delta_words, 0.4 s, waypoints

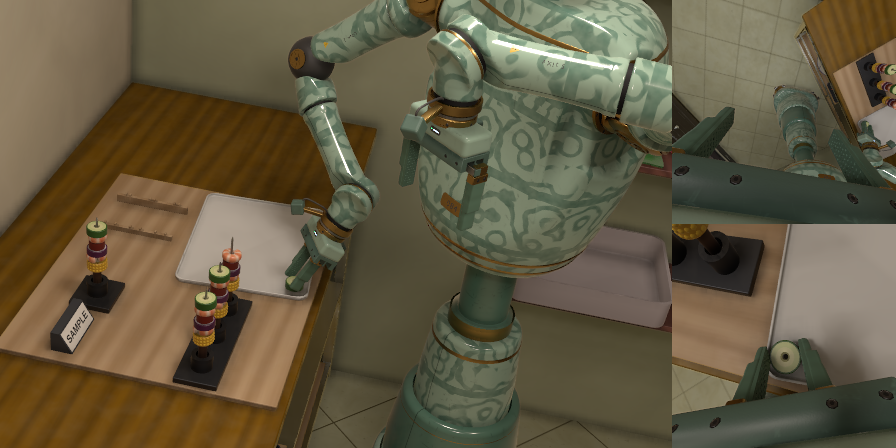R 60 1206 1669, -48 87 -13, -26 1 97, 34. L 216 694 1172, 0 100 0, -59 0 81, 110. Base. Camera 1254, 6 54 84, 99 -12 0

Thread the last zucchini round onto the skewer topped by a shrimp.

R left 30 up 80 near 20 tipaway 0 close 6 L up 1 B500500500
